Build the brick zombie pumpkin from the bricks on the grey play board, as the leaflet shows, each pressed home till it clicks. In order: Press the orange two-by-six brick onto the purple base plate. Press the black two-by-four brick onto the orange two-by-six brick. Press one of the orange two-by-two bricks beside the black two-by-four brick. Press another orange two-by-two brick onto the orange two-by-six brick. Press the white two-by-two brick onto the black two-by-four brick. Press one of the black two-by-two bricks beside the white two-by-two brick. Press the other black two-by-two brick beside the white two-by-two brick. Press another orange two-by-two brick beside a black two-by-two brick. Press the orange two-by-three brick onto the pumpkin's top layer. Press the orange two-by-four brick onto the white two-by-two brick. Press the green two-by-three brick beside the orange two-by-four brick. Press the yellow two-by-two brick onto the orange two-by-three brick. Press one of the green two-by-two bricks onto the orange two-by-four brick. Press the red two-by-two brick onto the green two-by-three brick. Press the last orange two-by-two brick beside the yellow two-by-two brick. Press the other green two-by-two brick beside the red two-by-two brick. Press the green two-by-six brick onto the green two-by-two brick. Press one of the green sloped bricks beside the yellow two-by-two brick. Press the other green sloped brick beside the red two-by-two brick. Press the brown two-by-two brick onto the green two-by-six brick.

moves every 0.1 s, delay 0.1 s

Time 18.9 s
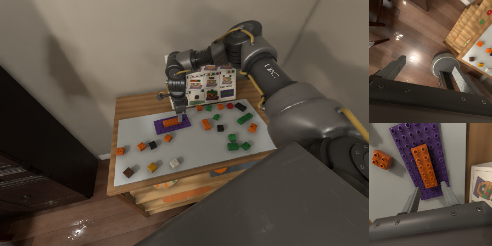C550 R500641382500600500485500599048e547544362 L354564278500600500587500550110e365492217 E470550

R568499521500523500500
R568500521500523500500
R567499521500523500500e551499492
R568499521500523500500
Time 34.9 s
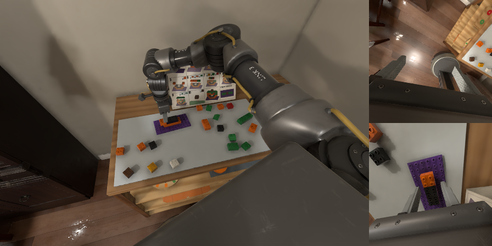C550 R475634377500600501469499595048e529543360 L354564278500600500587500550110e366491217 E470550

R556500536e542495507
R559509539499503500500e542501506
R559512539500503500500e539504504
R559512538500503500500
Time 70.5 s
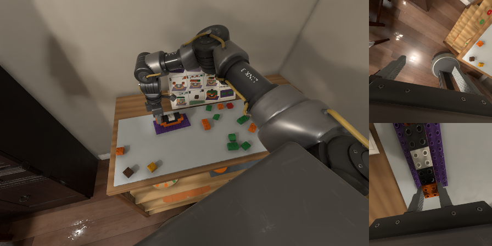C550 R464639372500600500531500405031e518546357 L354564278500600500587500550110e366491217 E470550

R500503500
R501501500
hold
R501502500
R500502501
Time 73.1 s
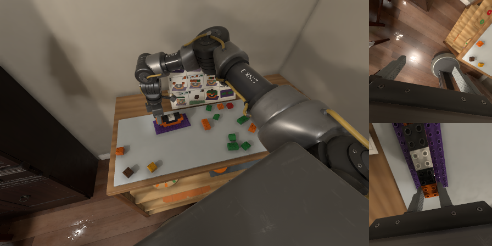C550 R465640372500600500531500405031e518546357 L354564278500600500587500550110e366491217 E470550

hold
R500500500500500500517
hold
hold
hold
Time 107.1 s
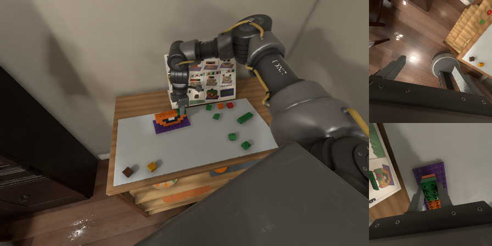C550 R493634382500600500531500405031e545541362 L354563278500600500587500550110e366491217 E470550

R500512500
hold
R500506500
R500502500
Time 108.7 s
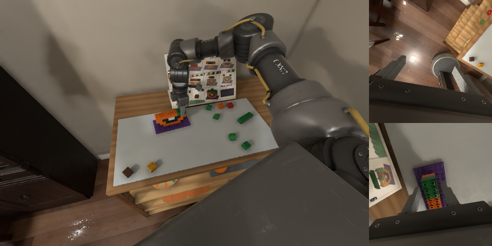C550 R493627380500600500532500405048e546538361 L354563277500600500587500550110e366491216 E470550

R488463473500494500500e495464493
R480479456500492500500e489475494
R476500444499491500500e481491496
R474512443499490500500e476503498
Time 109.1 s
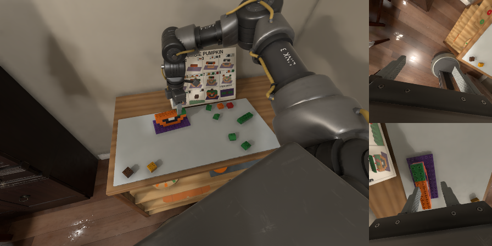C550 R485621364500600500542500409048e543529360 L354563278500600500587500550110e366491217 E470550

R475519444499490500500
R475521443499490500500
R475521443500491500500
R475521442500491500500
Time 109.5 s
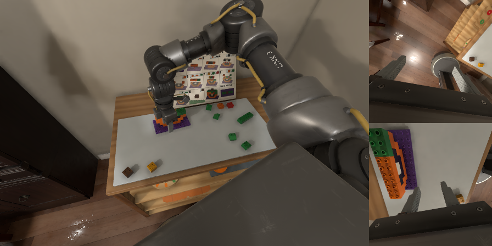C550 R476628344500600500552500415048e529533358 L354562278500600500587500550110e366491217 E470550

R475521443500490500500
R475521444499490500500e453515486
R477522448499490500500e452516482
R480521453500491500500
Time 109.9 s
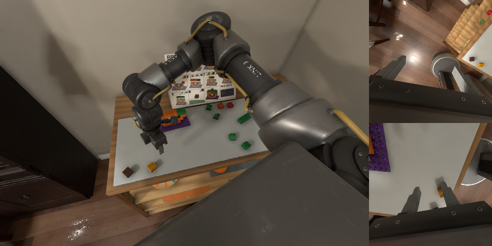C550 R466637321501600500564500423048e511540353 L354563278500600500587500550110e366491217 E470550

R486519466500492501500
R491515479500494501500
R497509492
hold
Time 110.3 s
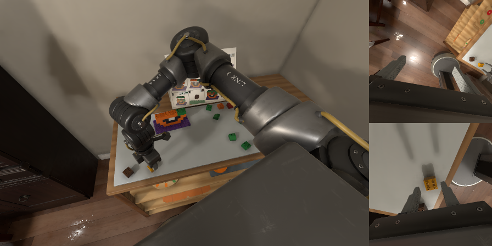C550 R462643313500600500569500428048e502545349 L354563278500600500587500550110e366491217 E470550

hold
R500500500
hold
R500503500
R500512500
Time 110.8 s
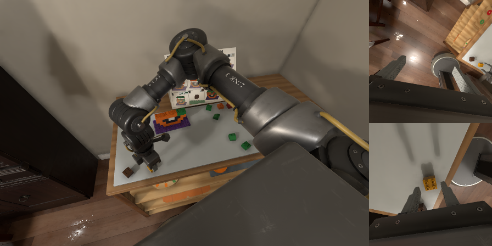C550 R462643313500600500569500428048e502545349 L354563278500600500587500550110e366491217 E470550

R500519500
R500520500
R500515501
R500508500500500500500
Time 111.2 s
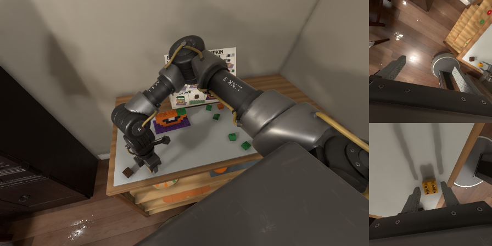C550 R462649313500600500569500428048e501551349 L354563278500600500587500550110e366491217 E470550

hold
hold
hold
R500500501500500500460
R500500501500500500460
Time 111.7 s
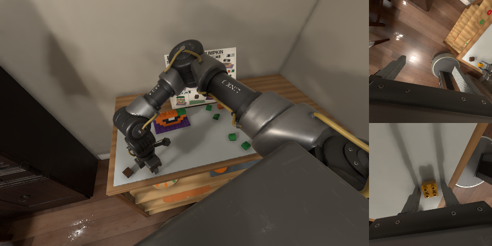C550 R462651313500600500569500428048e501552349 L354563278500600500587500550110e366491217 E470550

R500500500500500500460
R501500499500500500465
hold
hold
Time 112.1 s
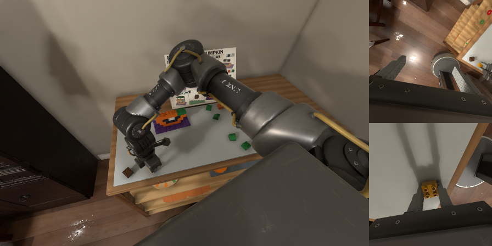C550 R462651313500600500569500428031e501552349 L354563278500600500587500550110e366491217 E470550

R500497501
R500490501
R501480508500501500500
R504470523500503500500
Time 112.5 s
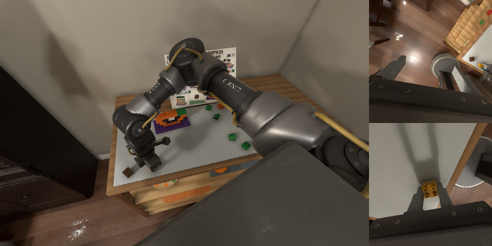C550 R463646315500600500568500427031e502549349 L354563278500600500587500550110e366491217 E470550

R506465541500506500500e530468514
R509468556500509500500e538470516
R510474563500512500500e538477514
R510478567500514500500e536483512
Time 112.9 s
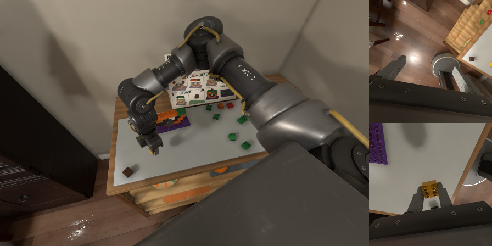C550 R466634336500600500558500419031e515538355 L354563278500600500587500550110e366491217 E470550

R510479568500514500500
R510480568500514500500
R511481566500514500500
R510485560501514500500
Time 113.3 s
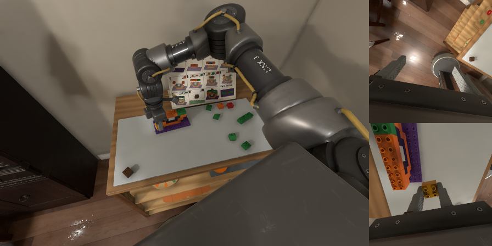C550 R470626362500600499542499409031e526534358 L354563278500600500587500550110e366491217 E470550

R508490550501512500500
R505499534501509500500
R502504518501506500500
R501505506
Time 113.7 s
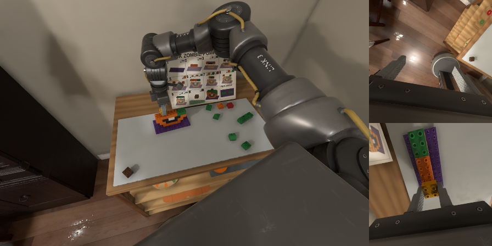C550 R472626374500600500531500405031e527534358 L354563278500600500587500550110e366491216 E470550

hold
hold
hold
R500504500
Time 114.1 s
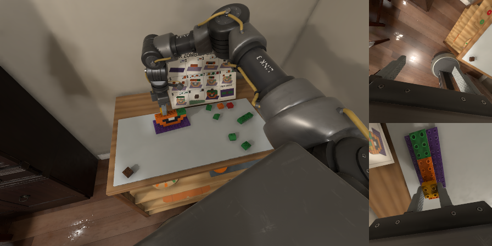C550 R472626374500600500531500405031e527535358 L354563278500600500587500550110e366491217 E470550

R500507500
R500508500
R500507500
R500508500
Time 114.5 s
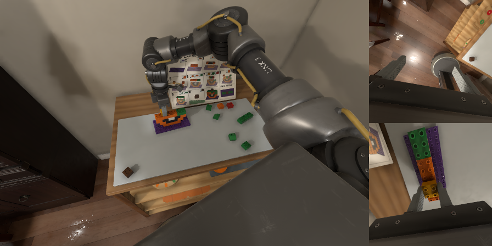C550 R472629374500600500531500405031e527537358 L354563278500600500587500550110e366491217 E470550

R500510500
R500509500
hold
R500504500e498498499
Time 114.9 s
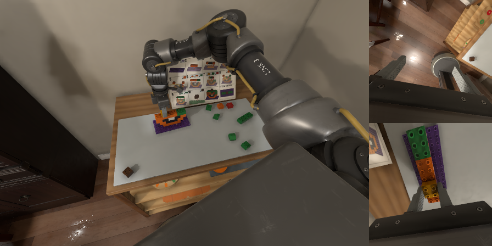C550 R472630375500600501531501405031e526538359 L354563278500600500587500550110e366491217 E470550

R500501500
hold
hold
hold
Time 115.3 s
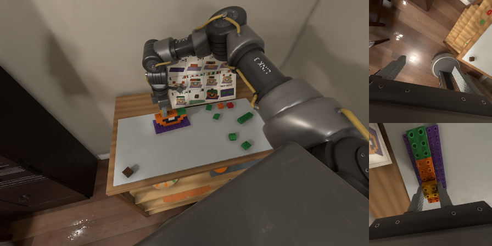C550 R472629374500600500531501405031e526536358 L354563278500600500587500550110e366491217 E470550

R500501500499500500517
hold
hold
hold
R500498500
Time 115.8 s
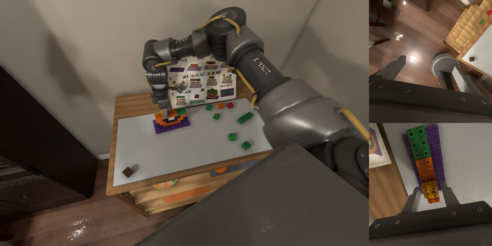C550 R472630374500600500531500405048e526536358 L354563278500600500587500550110e366491217 E470550

R500491500
R502483501500501500500
R512473506500503500500
R526470512500506500500
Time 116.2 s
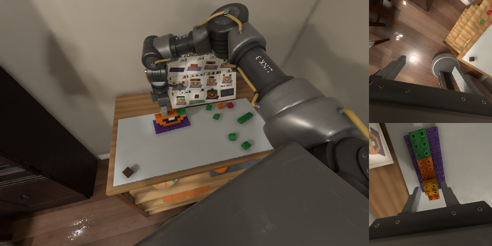C550 R473624375500600500530500405048e529533358 L354563278500600500587500550110e366491217 E470550

R542483521500510500500
R554503526500513500500
R560518529500515499500e545509507
R560522530500516499500
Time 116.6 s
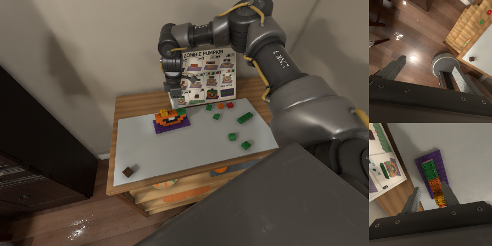C550 R492622384500600500514500401048e545532360 L354563278500600500587500550110e366491217 E470550

R558523530500516500500
R558523529500516500500
R558524529500516500500
R557523529500516500500
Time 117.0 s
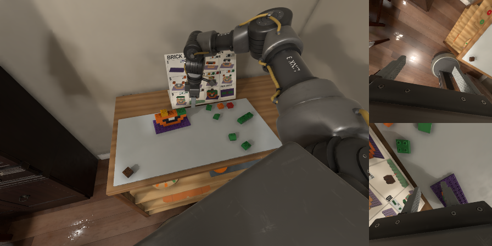C550 R518633397500600499490499401048e560539361 L354563278500600500587500550110e366491217 E470550

R553524526500516500500
R545522522501515500500e520514498
R531519515501512500500e509510499
R519515510501508500500e505507500
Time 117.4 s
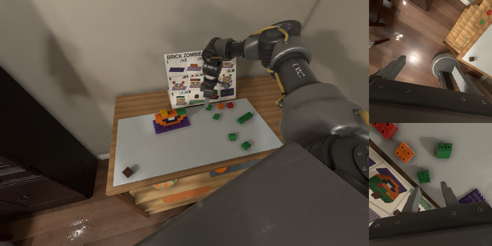C550 R533640404500600500473499404048e568544361 L354562277500600500587500550110e366491217 E470550

R507508504e501505500
Re502504500
hold
R500499500500501500500
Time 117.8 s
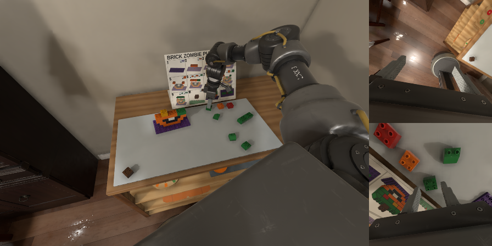C550 R535643405499600500470500405048e568547361 L354563278500600500587500550110e366491216 E470550

hold
hold
R500509500
R500517500
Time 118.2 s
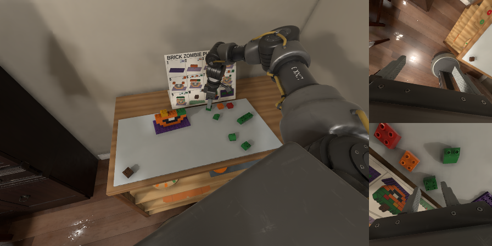C550 R535644405499600500469500405048e568548361 L354563278500600500587500550110e366491217 E470550

R500521499
R499517500
R500510500
hold
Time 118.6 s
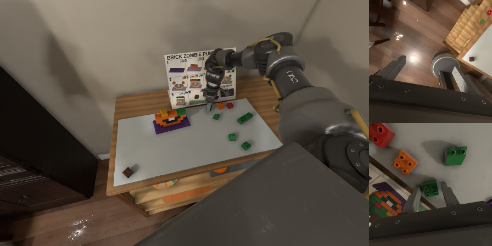C550 R535651405500600500469500405048e567552361 L354563277500600500587500550110e366491216 E470550

hold
hold
hold
R500500500500500500460
R500500500500500500460
R500500500500500500460
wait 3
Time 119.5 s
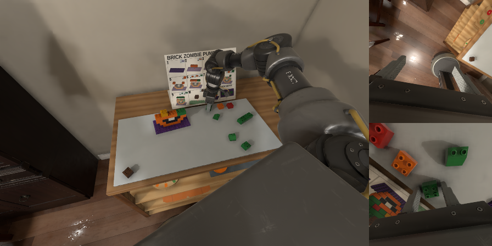C550 R535651405500600500469500405041e567552361 L354563278500600500587500550110e366491217 E470550

hold
R500500499500500500466
R500499500
R500493500
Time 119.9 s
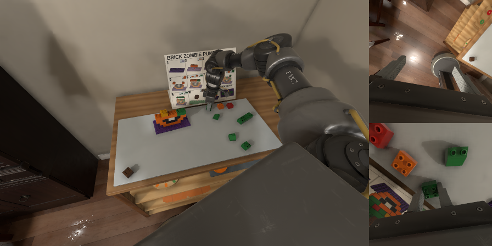C550 R535651405500600500469500405031e567552361 L354563278500600500587500550110e366491217 E470550

R498484499
R490470495500497500500
R481461489500494499500
R468459483500490499500
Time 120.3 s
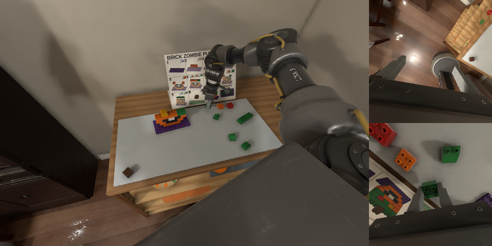C550 R531641403499600500473500404031e568546361 L354563277500600500587500550110e366491216 E470550

R458465477500487500500e483475500
R450472474499485500500e477477500
R448476473499484500500e471480500
R447479472499484500500
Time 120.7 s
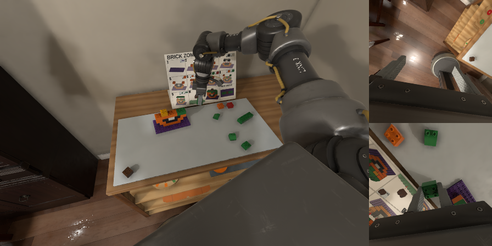C550 R513628394500600500491500400031e560536361 L354563278500600500587500550110e366491217 E470550

R448479472500484500500
R447480472500483500500
R447481473500483500500
R451488474499484500500
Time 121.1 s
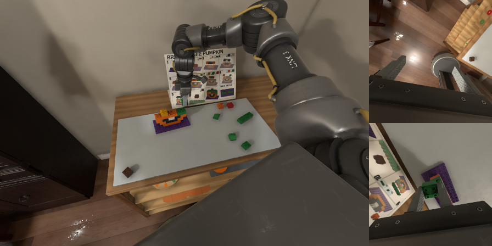C550 R493621384500600500514500401031e545531360 L354563278500600500587500550110e366491217 E470550

R457496477500485500500e464494495
R472506485500488500500e475498496
R486511492500492500500e488504499
R497509498e498507501
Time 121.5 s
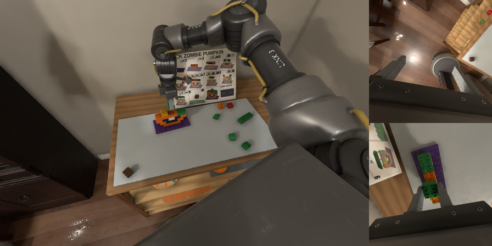C550 R481622377501600500530500405031e535531359 L354563278500600500587500550110e366491217 E470550

R499504500500499501500e500504501
Re501499500
hold
hold
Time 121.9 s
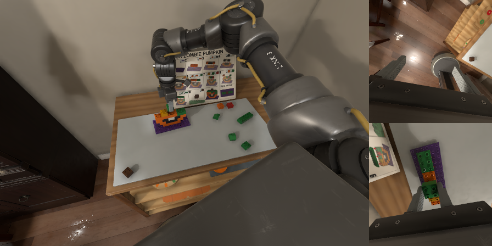C550 R480623377500600500531500405031e535532359 L354563278500600500587500550110e366491217 E470550

hold
R501505500
R501510500
R499513499
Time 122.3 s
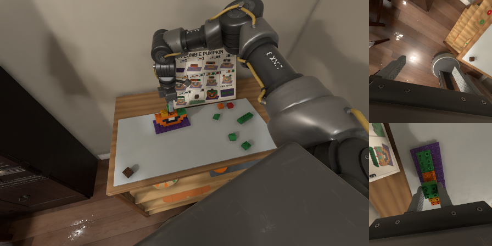C550 R480625377500600500531500405031e535533359 L354563278500600500587500550110e366491217 E470550

R498512499
R498510500
R499508500
R500509500
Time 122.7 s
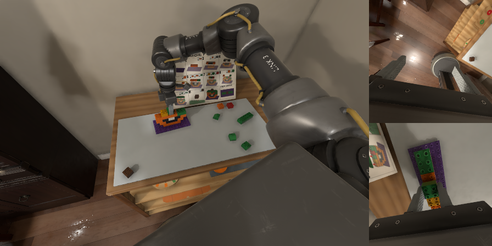C550 R480629377500600500531500405031e534536360 L354563278500600500587500550110e366491217 E470550

R500510500
R500509500
hold
R500503500
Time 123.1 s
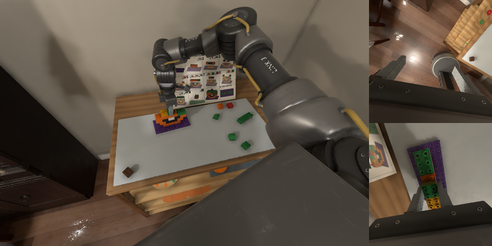C550 R479630377500600500531500405031e533537360 L354563278500600500587500550110e366491217 E470550

R500501500
hold
R500500500
hold
hold
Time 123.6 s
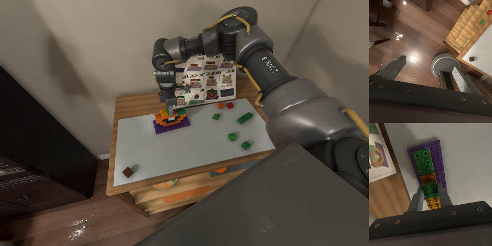C550 R480630377500600500531500405031e534537360 L354563278500600500587500550110e366491217 E470550

R500500500500500500517
hold
hold
hold
hold
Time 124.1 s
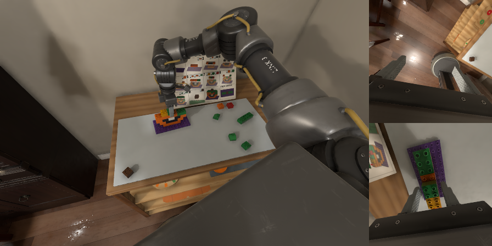C550 R480630377500600500531500405048e534537360 L354563278500600500587500550110e366491217 E470550

hold
R500496500
R500489500
R506478502
R518468506
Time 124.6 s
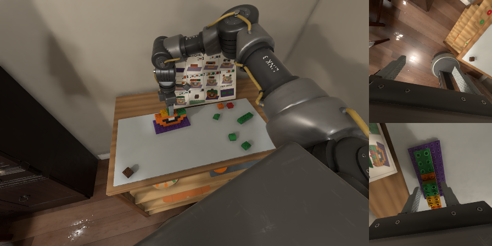C550 R481624377500600500531500405048e535534359 L354563278500600500587500550110e366491217 E470550

R534471512
R549487518499501500500e540488501
R558505522
R561514524500501500500
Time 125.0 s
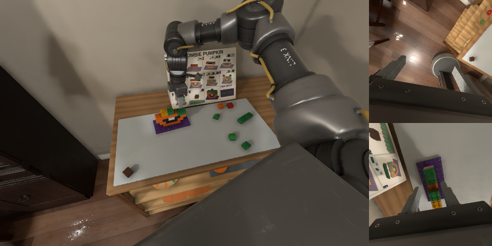C550 R497619383500600500530500405048e550529360 L354563278500600500587500550110e366491217 E470550

R560517523500501500500
R560517522500502499500
R560517523
R560517523e535510496
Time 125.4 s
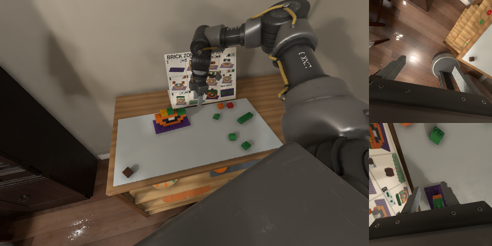C550 R520626392500600500528500404048e567534359 L354563278500600500587500550110e366491217 E470550

R560517523500501500500
R560517523500502500500e534516494
R561518523
R560518523
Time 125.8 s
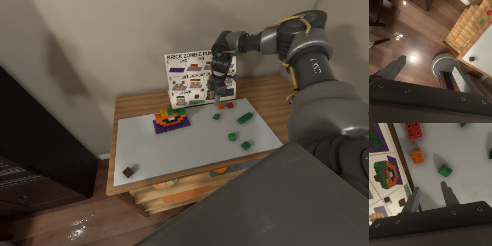C550 R547634402500600499527499404048e579540357 L354563278500600500587500550110e366491217 E470550

R557517522501501500500e520518495
R552518520501502500500
R540517515
R526514510
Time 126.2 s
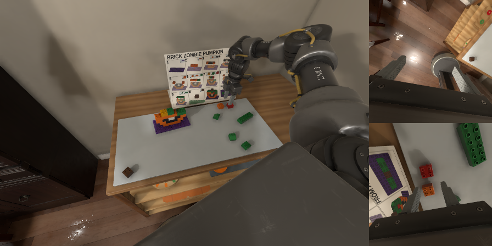C550 R564640408499600499525500403048e585546356 L354563278500600500587500550110e366491217 E470550

R513510505
hold
hold
hold
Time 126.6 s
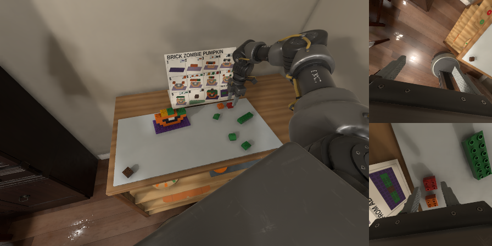C550 R567642410500600500525500403048e585548356 L354563278500600500587500550110e366491217 E470550

hold
R500509500
R499518500
R499522500
R499517500
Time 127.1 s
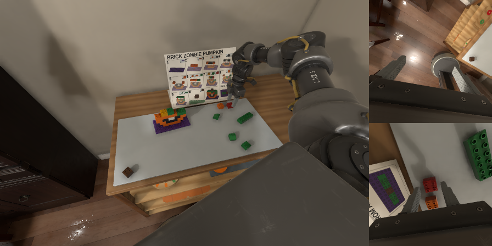C550 R567648410500600500525500403048e584551357 L354563278500600500587500550110e366491217 E470550

R500510500
hold
hold
hold
